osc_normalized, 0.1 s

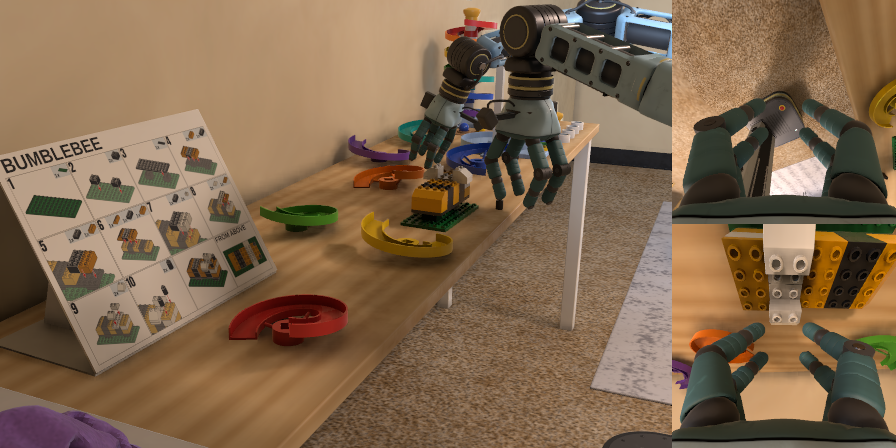R 622 -82 116, 37 1 -93, 1 100 2, 38, tips 19 -27 130, 19 27 131, -19 26 131, -19 -27 131. L 307 390 190, -1 -1 -100, 87 -50 0, 37, tips 18 27 131, 19 -27 131, -19 -26 131, -19 26 131. Base. Camera 54 1506 492, 42 -86 -30, -90 -44 0

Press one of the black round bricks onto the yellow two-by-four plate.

[-0.033, -0.014, 0.051, 0.001, 0.010, 0.131, 0.47, 0.000, 0.011, 0.000, 0.000, -0.013, 0.000, 0.000, -0.014, 0.000, 0.000, 0.013, 0.000, 0.000, 0.000, 0.000, 0.000, 0.000, 0.000, 0.34, 0.000, 0.000, 0.000, 0.000, 0.000, 0.000, 0.000, 0.000, 0.000, 0.000, 0.000, 0.000, 0.000, 0.000, 0.000]
